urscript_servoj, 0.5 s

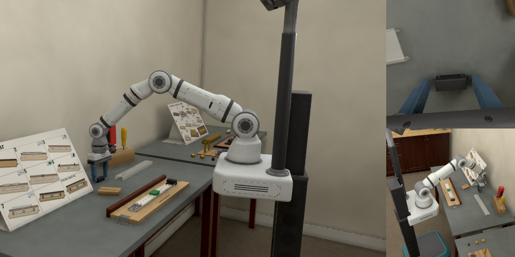R joints -1 61 74 0 46 19, 717 13 24, -1 -1 -100, 30 95 -1, 64. Torso joints 609. Base. Camera 35 1494 587, 16 -97 -20, -98 -17 3
servoj([-0.0219, 1.0642, 1.2851, -0.0070, 0.7991, 0.3325])
rq_move(107)
set_torso([0.609])
set_base([0.000, 0.000, 0.0000])

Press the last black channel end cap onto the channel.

servoj([-0.0217, 1.0648, 1.2854, -0.0071, 0.7966, 0.3323])
rq_move(197)
set_base([0.000, 0.000, -0.0001])
